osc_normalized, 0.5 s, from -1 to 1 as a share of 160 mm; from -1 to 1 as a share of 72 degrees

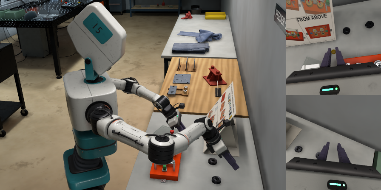R 591 -380 161, 56 -13 -82, -21 -98 0, 34. L 550 -11 77, 49 -28 -83, -49 -87 0, 19. Base. Camera -121 -1372 1059, 26 87 -43, 95 -31 -3

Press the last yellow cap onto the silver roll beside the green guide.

[0.000, 0.000, 0.000, 0.000, 0.000, 0.000, 0.47, -0.554, -0.414, 0.223, 0.003, -0.001, -0.153, 1.00, 0.000, 0.000, 0.000]
